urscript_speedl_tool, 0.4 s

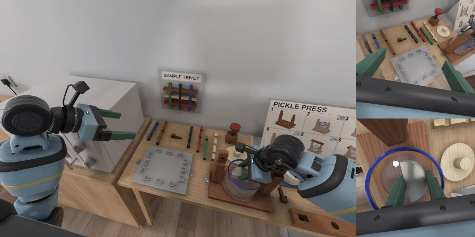R 245 507 290, -18 95 26, 24 -22 95, 38. L -174 304 335, 65 58 49, 61 -1 -79, 110. Base. Camera 591, 0 64 77, 100 0 0

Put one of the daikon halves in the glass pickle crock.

speedl(in_tool([-0.008, -0.004, 0.035, 0.00, 0.00, 0.00]), a=5) # right
rq_move(180) # right
speedl(in_tool([0.000, 0.000, 0.000, 0.00, 0.00, 0.00]), a=5) # left
rq_move(0) # left
set_base([0.000, 0.000, 0.000])
